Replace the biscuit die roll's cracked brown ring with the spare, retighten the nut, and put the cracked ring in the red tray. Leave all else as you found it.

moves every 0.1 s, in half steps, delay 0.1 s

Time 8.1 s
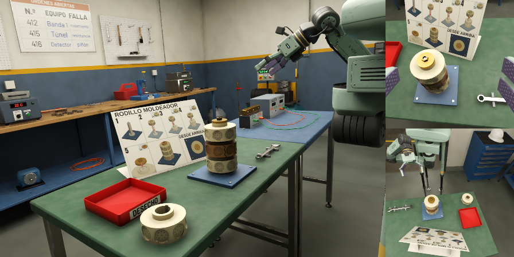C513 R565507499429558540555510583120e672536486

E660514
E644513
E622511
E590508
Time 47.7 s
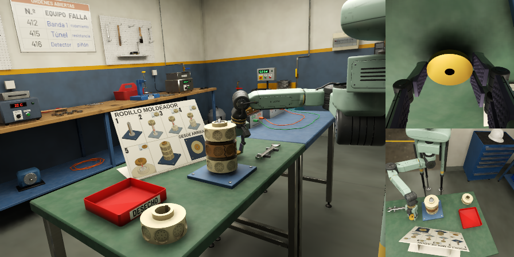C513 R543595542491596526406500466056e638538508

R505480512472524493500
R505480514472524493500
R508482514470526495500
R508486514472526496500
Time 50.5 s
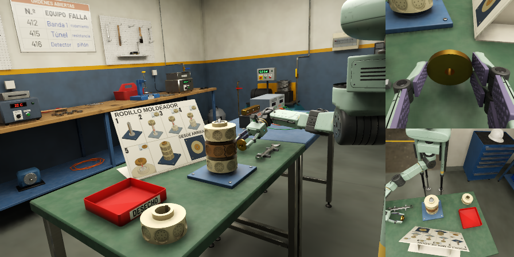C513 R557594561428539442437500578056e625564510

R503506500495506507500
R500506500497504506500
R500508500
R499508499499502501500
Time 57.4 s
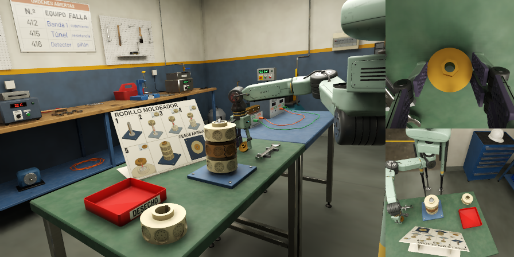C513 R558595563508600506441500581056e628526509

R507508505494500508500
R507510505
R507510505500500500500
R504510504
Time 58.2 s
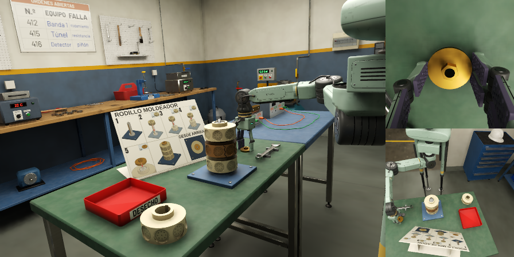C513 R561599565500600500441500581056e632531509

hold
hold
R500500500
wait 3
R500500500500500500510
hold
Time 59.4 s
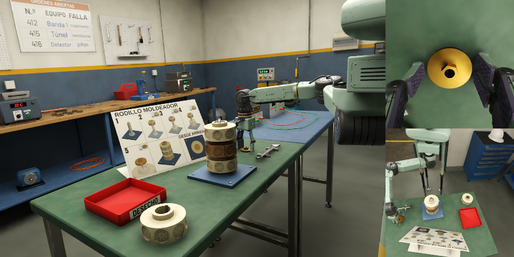C513 R561599565500600500442500581067e632531509

R499434496
R496408490
R492394483
R484390474
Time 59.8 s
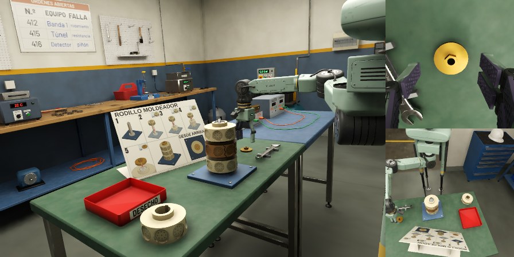C513 R560585564500600500442500581076e632525508

R479394465
R474398454
R470406444
R463416433
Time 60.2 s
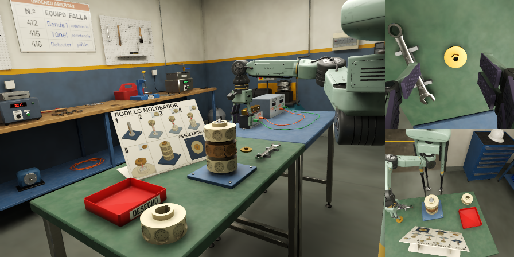C513 R556563556500600500441499581076e630514505

R458424425
R452436416e482468489
R451446412e480486499
R447456407e477488499
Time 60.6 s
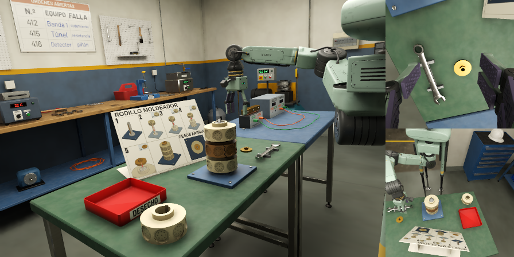C513 R547548540500600501442499581076e628505502

R448466409
R446470400e468486497
R447476402e463502507
R444484402e457500507
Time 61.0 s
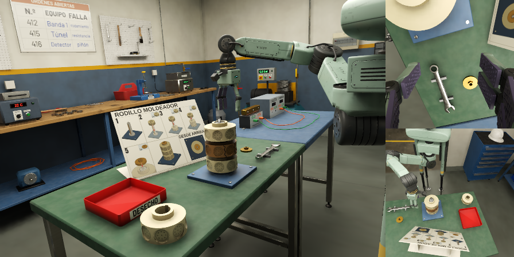C513 R536541520500600501442499581076e623502501

R448492409
R454500417
R463516433e464518511
R477538461e476540522
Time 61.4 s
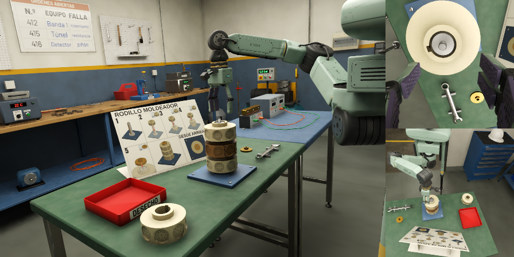C513 R526540502500600501442500581076e615501502

R488552481499500501492e489542521
R497548494
R499534499
hold
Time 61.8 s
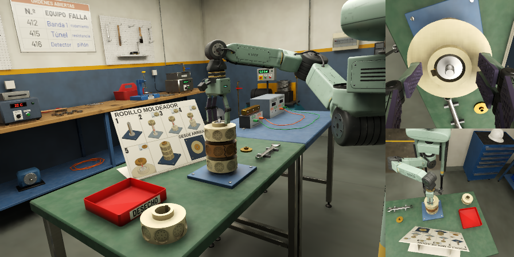C513 R524549498500600500442500581069e612507505

R500504500
R500500500500500500477
hold
hold
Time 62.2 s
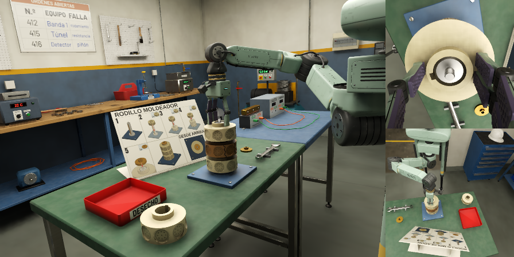C513 R524550498500600500442500581062e612509506

hold
hold
hold
hold
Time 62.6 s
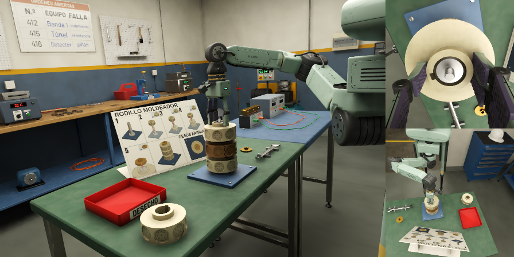C513 R524550498500600500442500581057e612509506

hold
R500470500
R500440500
R500412500
R499408496
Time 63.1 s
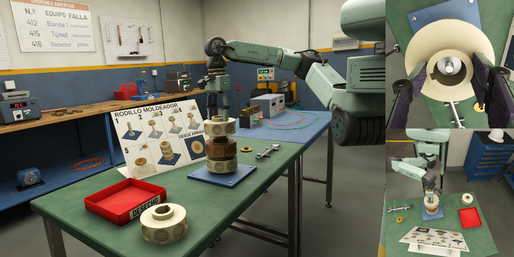C513 R524543498500600500442500581057e611506505

R492424483
R483454467
R467480441
R455492419
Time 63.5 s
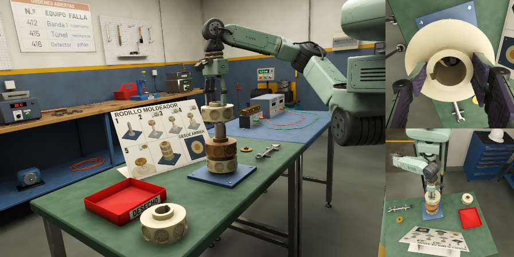C513 R521531494500600500442500581057e607500501

R449506403e434506499
R450520402e428516501
R454546412
R459568423
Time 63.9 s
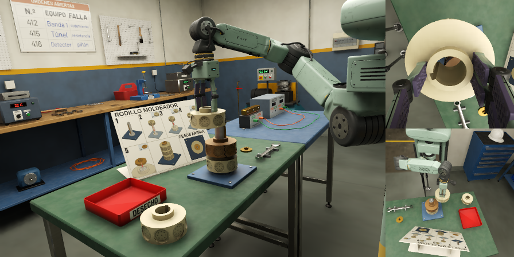C513 R511534475500600500442500581057e595500500

R470588441
R479600457
R484608468e467568523
R486610473e465578524
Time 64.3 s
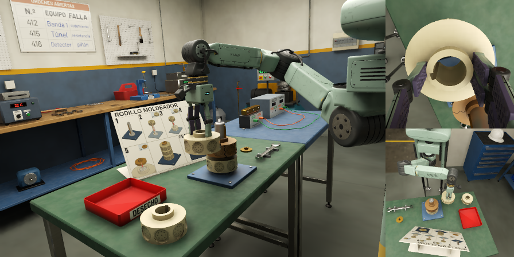C513 R505553464500600500442499581057e587504501

R487610477
R489606480
R495598486
R498584491
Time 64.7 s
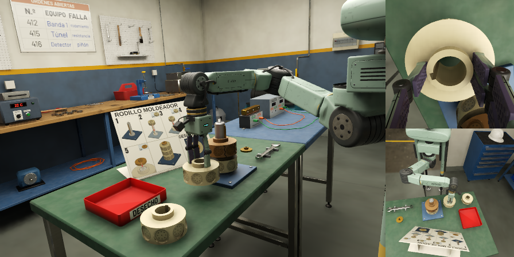C513 R502576459500600500442500581057e581518505

R499558496
R499538499
R500514500
hold
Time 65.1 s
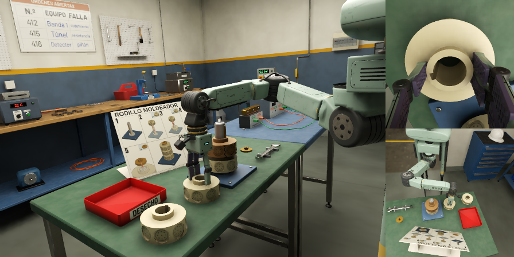C513 R502588458500600500442500581057e579524506

hold
R500496500
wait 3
R500500500500500500510
R500500500500500500509
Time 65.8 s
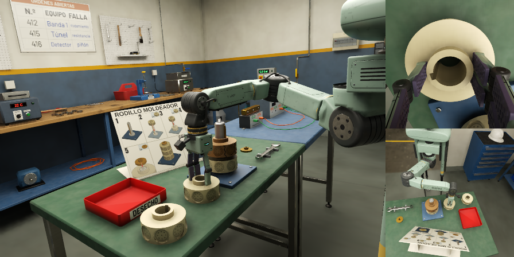C513 R502588458500600500442500581057e579524506

hold
hold
R500498500500500500510
R501478501
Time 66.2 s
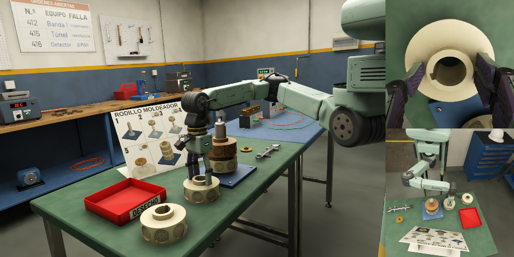C513 R502588458500600500442500581066e579524506

R501452501
R503420503
R503398506
R507390513
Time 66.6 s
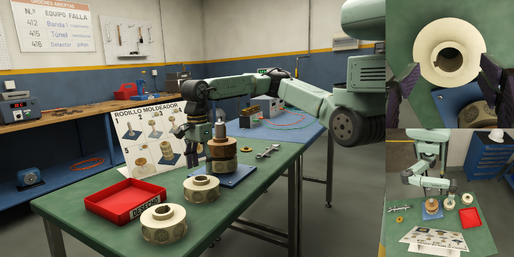C513 R502576458499600500442500581076e580520505

R511390517
R516392529
R521396540
R529416555
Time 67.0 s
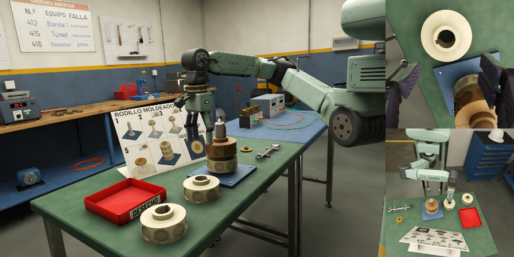C513 R505553463499600500442499581076e584510503

R537436569
R545460584
R550472595
R551482600
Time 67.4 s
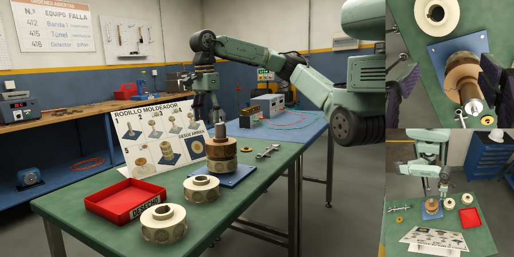C513 R513541478499600500442500581076e594507504

R550488595
R542504578
R529522555
R517550533
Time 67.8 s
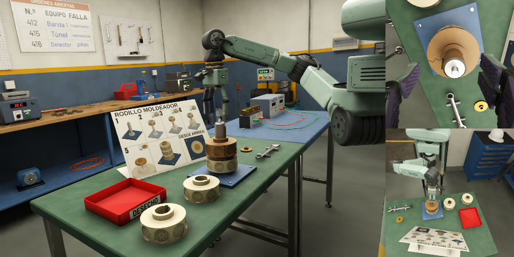C513 R522540495499600500442500581076e606510506

R507576513e519532512
R501592504e521516505
R500592500500500500492e518516505
R500576500
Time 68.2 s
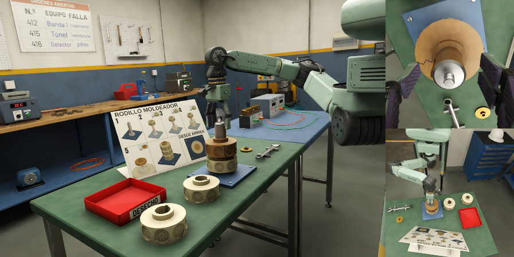C513 R524556498500600500442500581076e611515508

R500550500500500500500
R500526500
hold
hold
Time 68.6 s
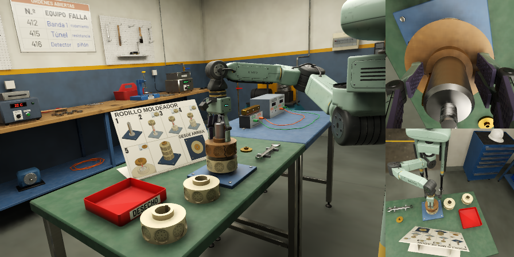C513 R524565498500600500442500581068e612519510

R500498500500500500477
R500500500
R500500500
hold
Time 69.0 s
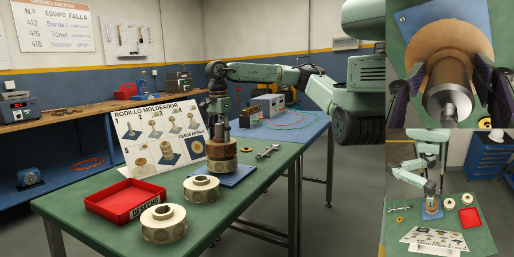C513 R524565498500600500442500581059e612519510

hold
hold
hold
hold
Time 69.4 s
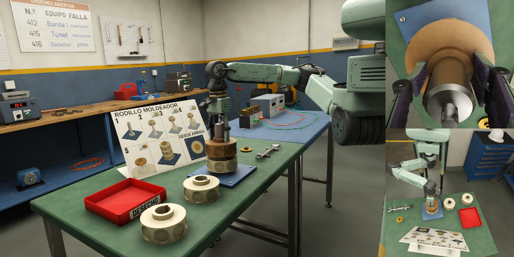C513 R524565498500600500442500581057e612519510

R500472500
R500440500
R500406500
R500388500
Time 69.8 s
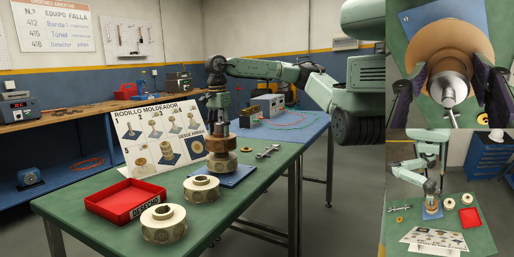C513 R524558498500600500442500581057e612516509

R500382500
R499386499
R492412494
R481440488
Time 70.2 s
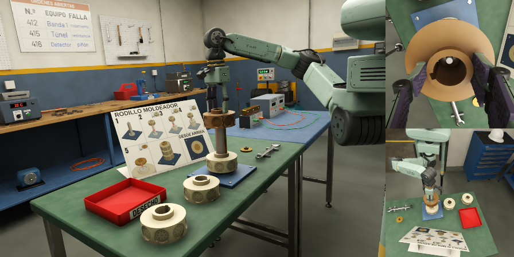C513 R524535498500600500442500581057e609506505

R457472474
R434488458
R416498444
R408504441
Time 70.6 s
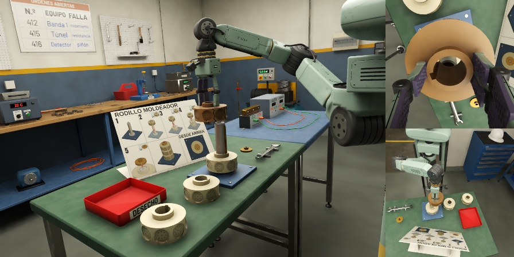C513 R513531492501600500442500581057e599501502

R405512441
R406524442
R410538444
R413550444
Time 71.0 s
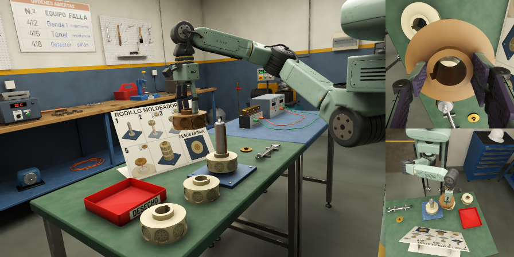C513 R494535480501600500442500581057e580501497

R418558450
R420564452
R421568450
R423568452
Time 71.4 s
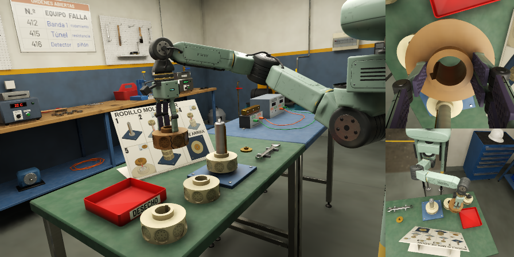C513 R477547470501600500442500581057e564506492

R423566452
R423568452
R423568452
R425564455
